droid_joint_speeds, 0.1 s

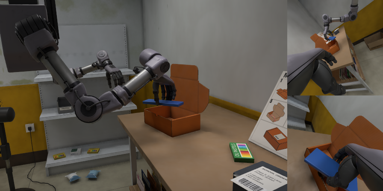R joints 23 23 99 -136 90 152, 529 -213 138, 0 0 -100, 79 61 0, 49, tips 15 13 124, 23 77 126, 5 78 125, -13 77 122, -33 72 109. L joints 7 45 104 -92 82 121, 412 256 152, 6 -17 -98, -30 94 -18, 73, tips 15 -3 125, 24 -90 126, 5 -91 126, -15 -91 122, -37 -89 109. Torso joints 482. Base. Camera 116 -1182 387, 31 93 -21, 94 -33 -5

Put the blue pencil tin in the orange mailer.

[0.14, -0.29, -0.26, -0.42, -0.11, 0.06, 0.64, 0.000, 0.000, 0.000, 0.000, 0.000, 0.000, 0.000, 0.000, 0.000, 0.000, 0.000, 0.000, 0.000, 0.000, 0.000, 0.00, -0.01, 0.01, -0.01, 0.00, 0.01, 0.24, 0.000, 0.000, 0.000, 0.000, 0.000, 0.000, 0.000, 0.000, 0.000, 0.000, 0.000, 0.000, 0.000, 0.000, 0.000, 0.000, 0.000, 0.000, 0.00]
